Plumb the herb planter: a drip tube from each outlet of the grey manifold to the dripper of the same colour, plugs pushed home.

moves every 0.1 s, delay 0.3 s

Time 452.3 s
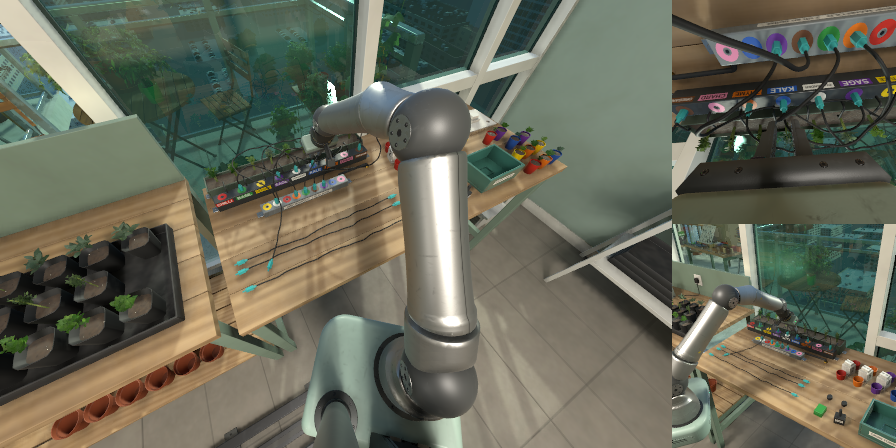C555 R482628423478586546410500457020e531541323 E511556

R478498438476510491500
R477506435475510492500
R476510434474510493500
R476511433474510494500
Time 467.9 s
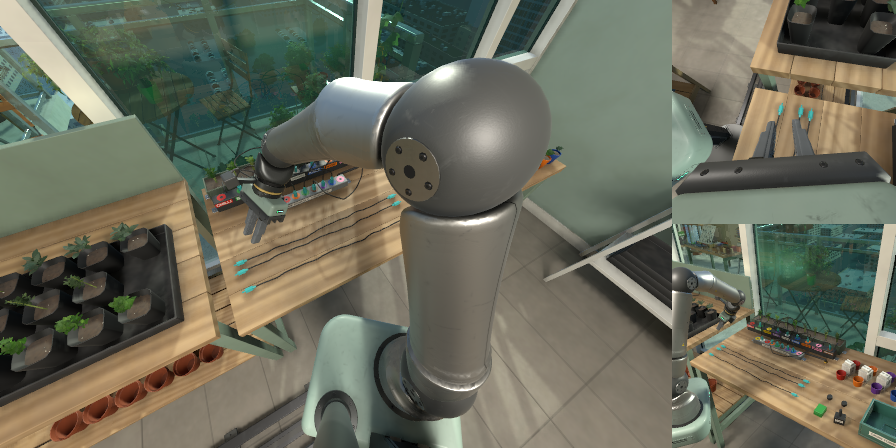C555 R446617324455579459432500573023e521521289 E511556

R493554492494511510500
R498550498496509508500
R500542500498506505500
R501528501499503503500
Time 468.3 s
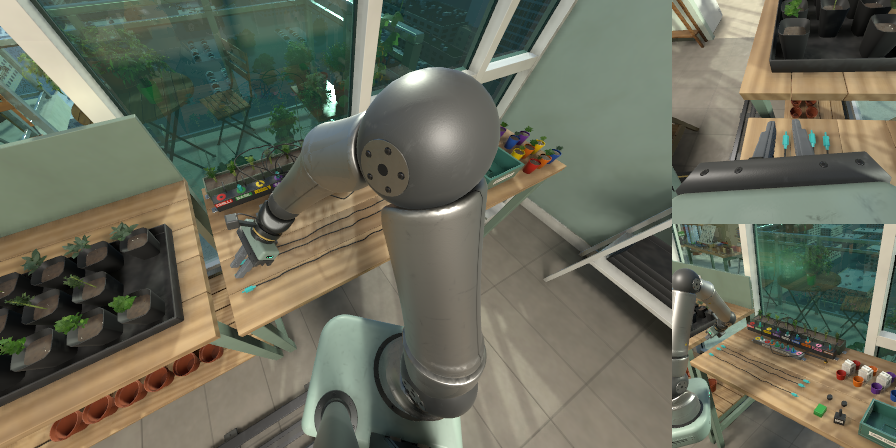C555 R437634310436565460447500585023e516525295 E511556

R500516501
R500506500
hold
R500500500
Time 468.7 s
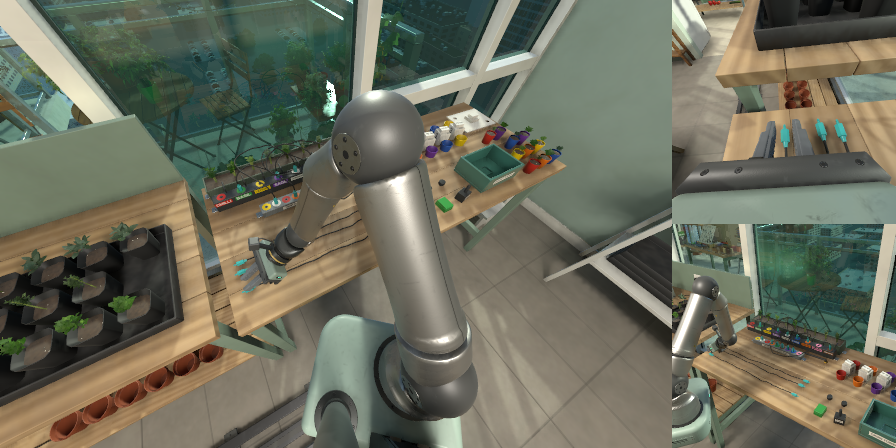C555 R436652310427558464456500590023e511536310 E511556

hold
R500501500
R500504499
R500509499
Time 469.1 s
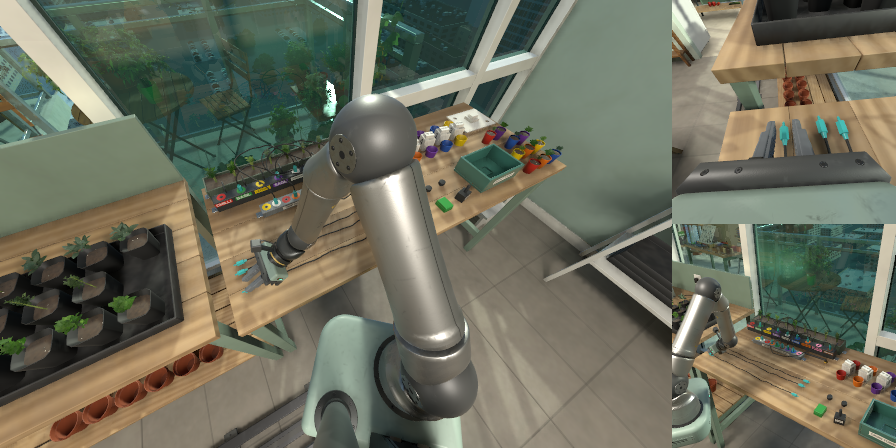C555 R436654310427558464456500590023e511537312 E511556

R500513499
R500514499
R499510500
R499506500
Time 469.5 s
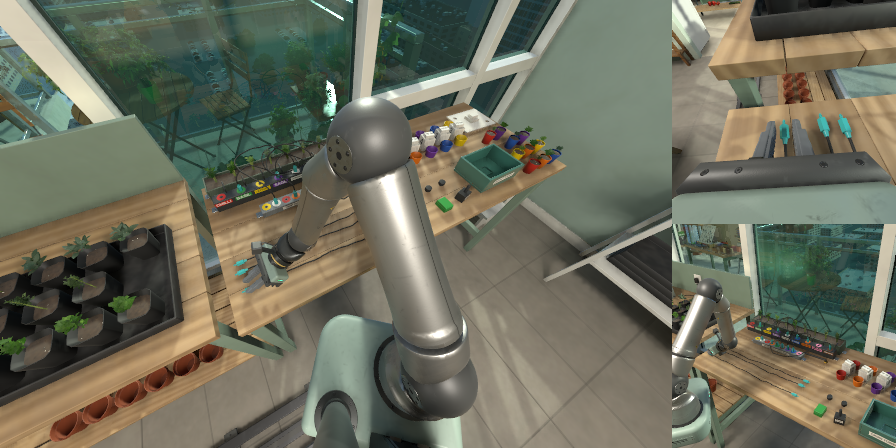C555 R436657309427558464456500590023e510539313 E511556

hold
hold
R501500500500500500477
hold
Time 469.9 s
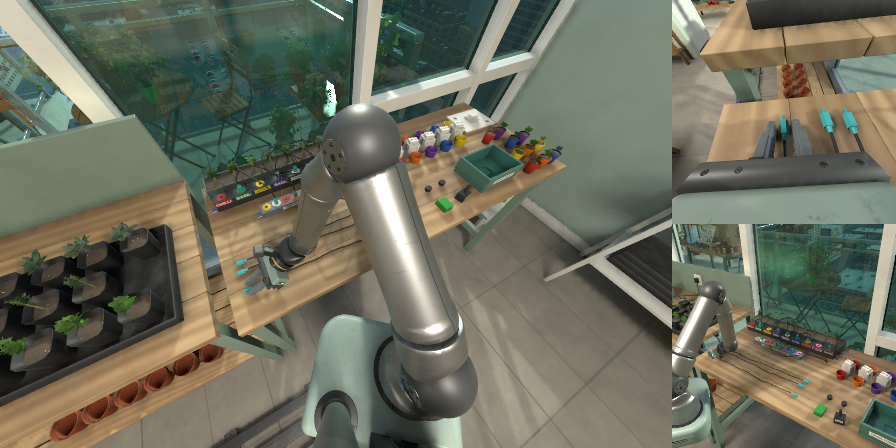C555 R436661309427558464456500590023e508542316 E511556

hold
hold
hold
hold
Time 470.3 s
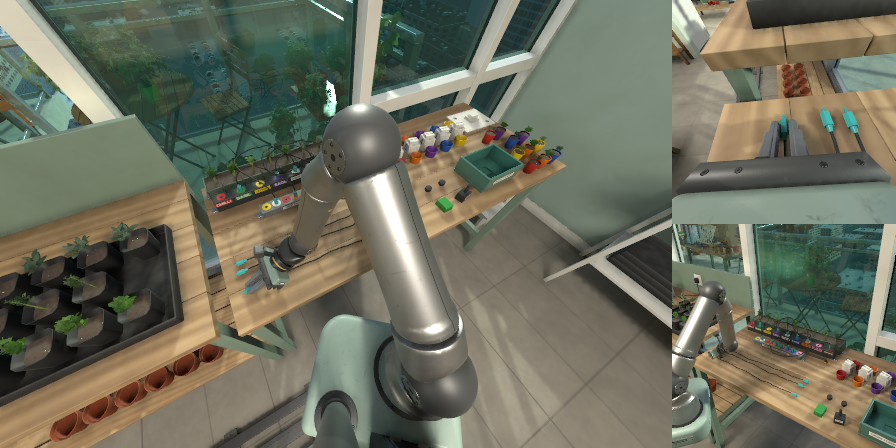C555 R436661309427558464456500590013e508542316 E511556

R500494500
R499486500501498499500
R499472501503494495500
R498459502505490491500
R497450503508485488500
R495447507511482485500
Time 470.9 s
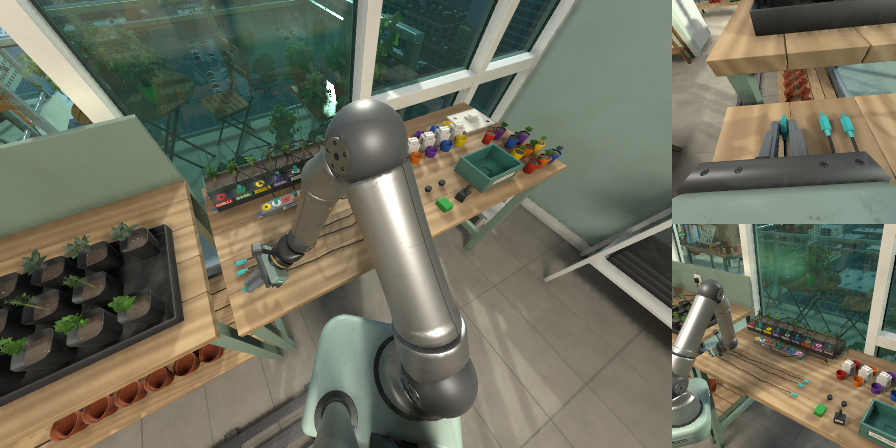C555 R436656309429559463453500589013e509540314 E511556

R491448514513480484500
R487451522515479485500
R483460533516479486500e479505491
R480469541518479487500
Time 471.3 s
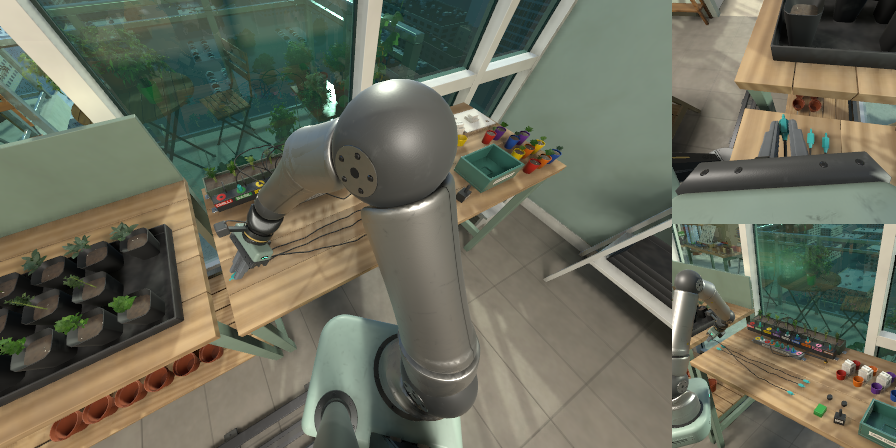C555 R434634312451577458434499575013e512527296 E511556

R477479546519479488500
R476486548520478490500
R475491549520478492500
R475493549521478494500
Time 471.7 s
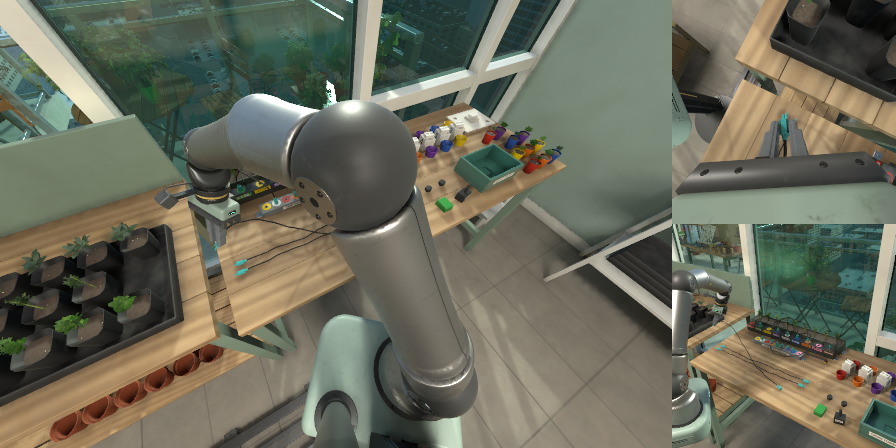C555 R426617327482593469413499549013e504528291 E511556

R476494549522478496500
R477494548522478498500
R477496549522478500500
R477499549522477501500
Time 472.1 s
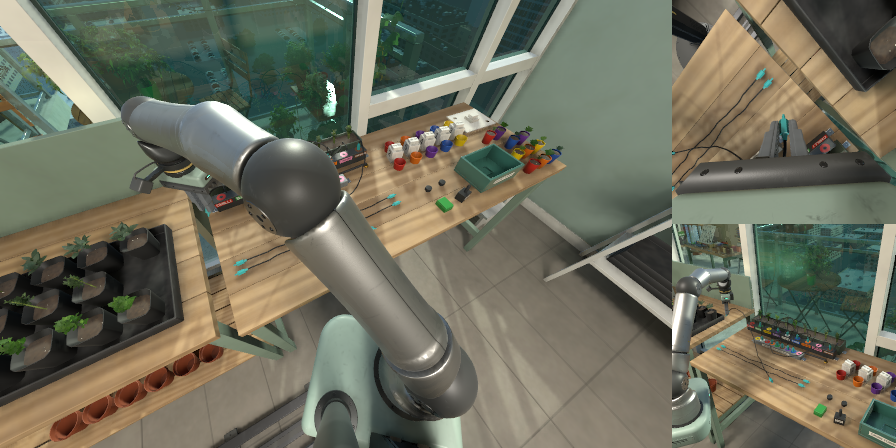C555 R415612349499600497402500518013e489540296 E511556

R479506547521477503500
R481514544521478505500
R484527538519480506500
R487540530516482506500
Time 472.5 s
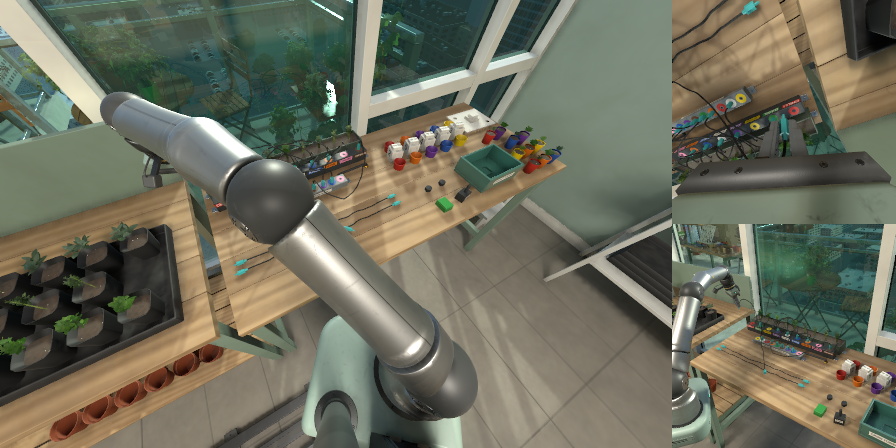C555 R406610371495595529401500484013e481548299 E511556

R491550521511488504500
R495553513506493503500
R497548508
R499537505
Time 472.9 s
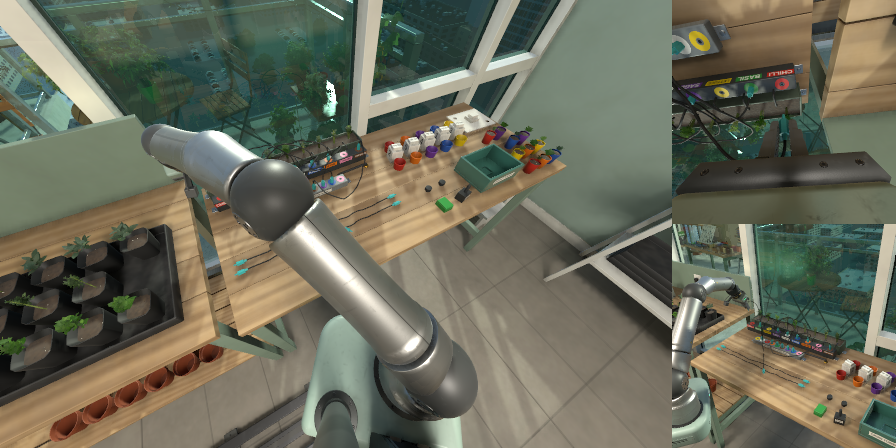C555 R399622386477584550409500458013e481550301 E511556

R499524502
R500513500
R501505500
hold
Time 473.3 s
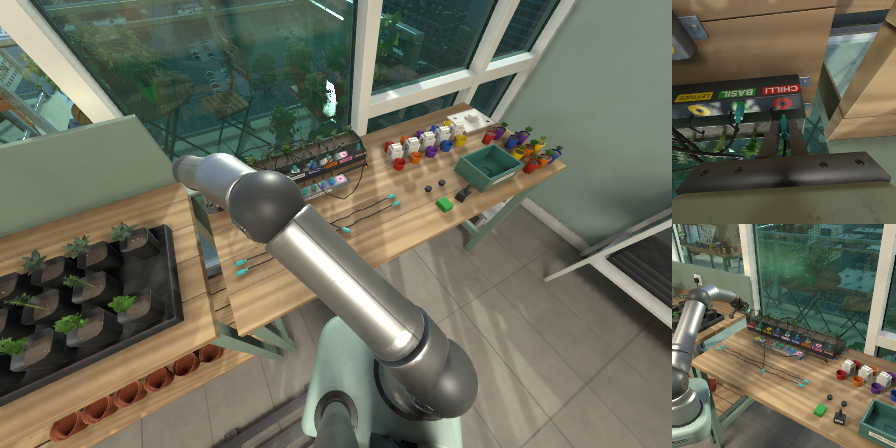C555 R398641389474582551411500454013e477558304 E511556

hold
hold
R500503499
R500505499
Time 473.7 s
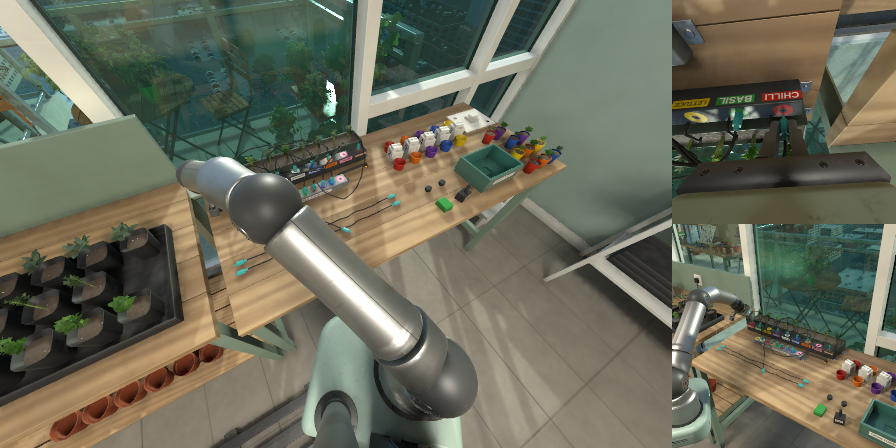C555 R398643389474582551411500454013e476559305 E511556

R500507500
R500508500
R501512499499500499500
R501518499497500498500
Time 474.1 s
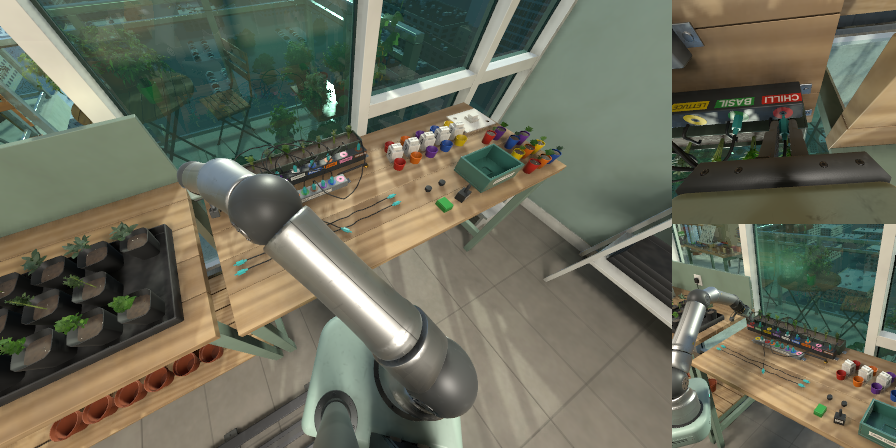C555 R398644389474582551411500454013e476560305 E511556

R502524498496500498500
R502528497495500497500
R502528497
R502524497
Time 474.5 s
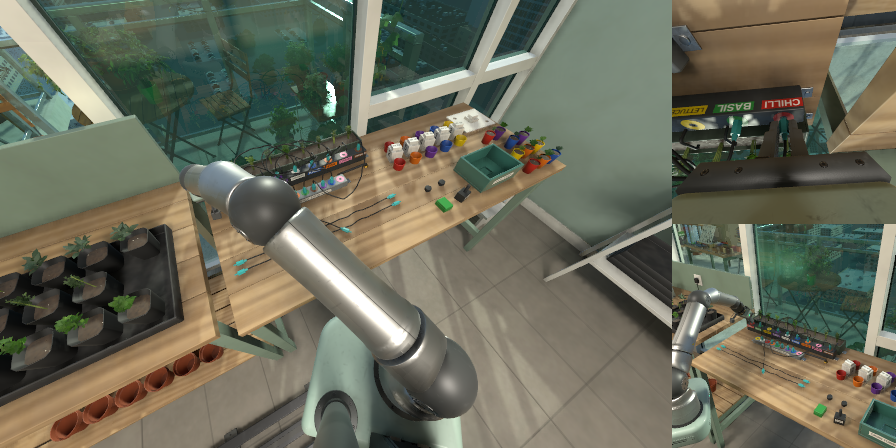C555 R397647390474582551411500454013e475561306 E511556

R501510498498500499500
R500498499501500500500
R500495500
hold
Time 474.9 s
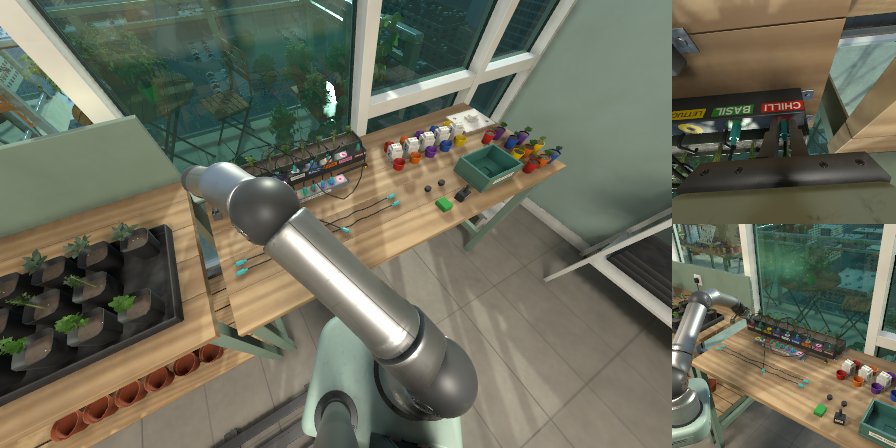C555 R397648390474582551411500454013e474562306 E511556

hold
R500500500
hold
hold
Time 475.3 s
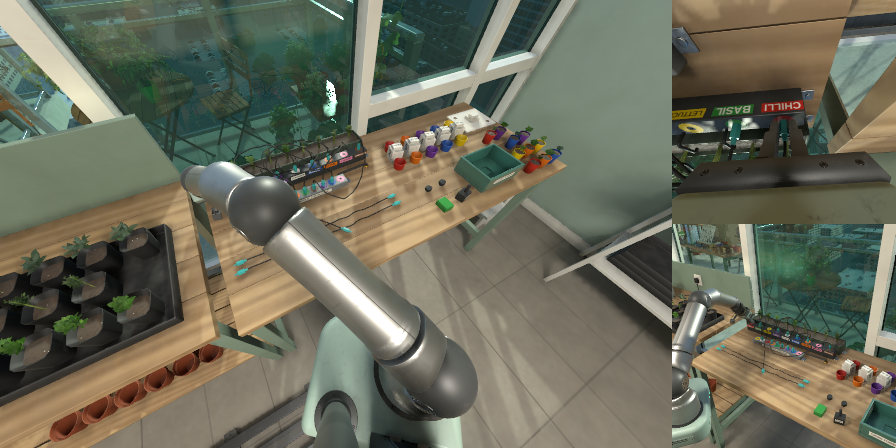C555 R398648389474582551411500454013e475561305 E511556

R500500500500500500500
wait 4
R500500500500500500510
hold
hold
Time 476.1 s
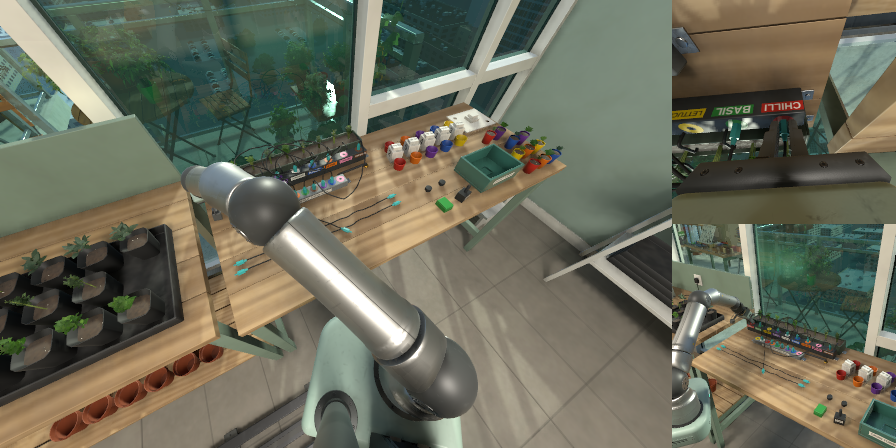C555 R398648389474582551411500454013e475561305 E511556

hold
R500499500
R501491499501500500500
R502481497500500500500
R503467493497498498500
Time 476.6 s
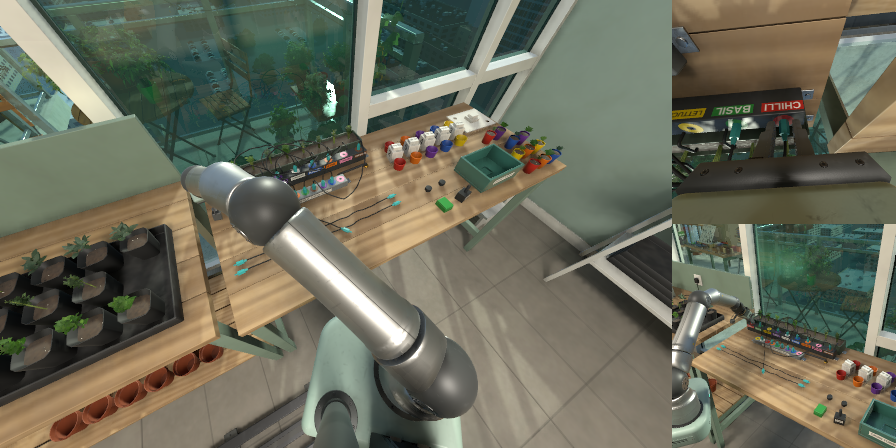C555 R398648389474582551411500454023e475561305 E511556

R507456492493495496500
R515449490488492493500
R525451488485490490500
R539462486483488489500
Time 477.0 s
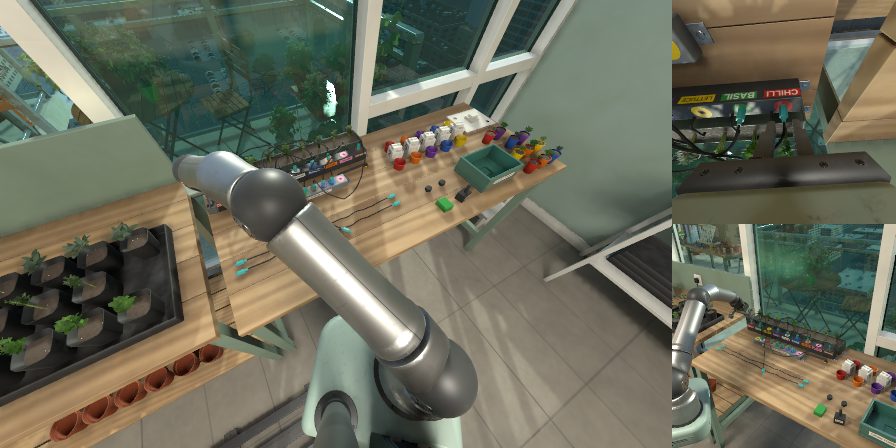C555 R399637387474584548412501452023e478557304 E511556

R551474484483488487500
R559488485483488486500
R563500485483487485500
R567506487484487484500
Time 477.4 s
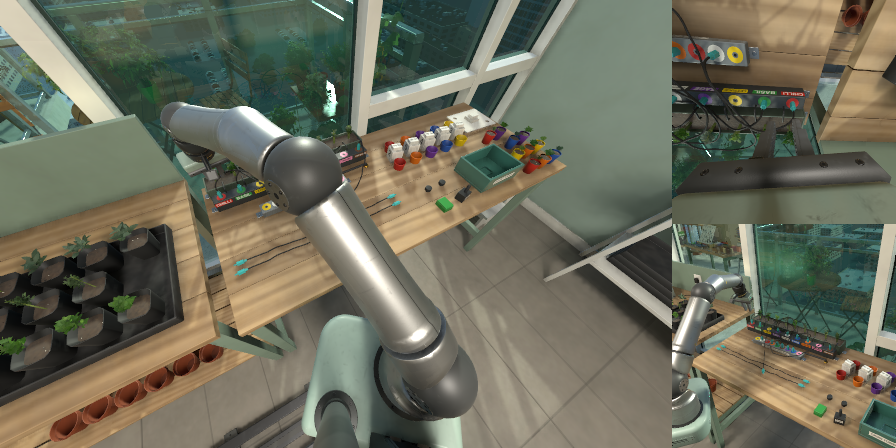C555 R413618382482595524421500439023e490548309 E511556

R567509487485487483500
R567509486486488482500
R568510487487488481500
R568509487487487481500
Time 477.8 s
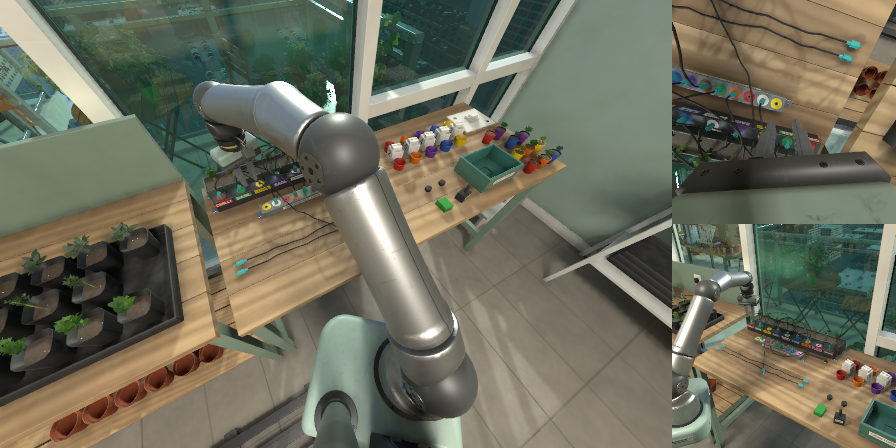C555 R440617375502600499434501424023e501543312 E511556

R567509487488487480500
R567510487490488479500
R566513487491488479500
R562519488492487479500
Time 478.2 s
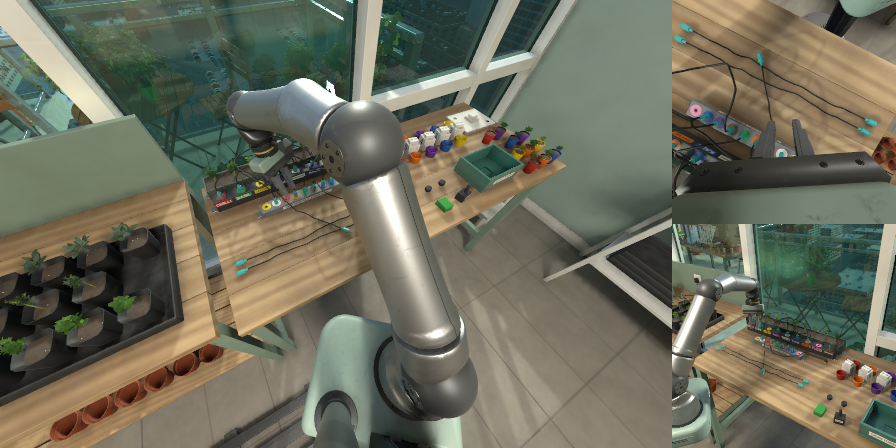C555 R470621369530594483451500413023e508540313 E511556

R556527489493488479500
R543538491494488480500
R531546494495489482500
R518546497497492486500
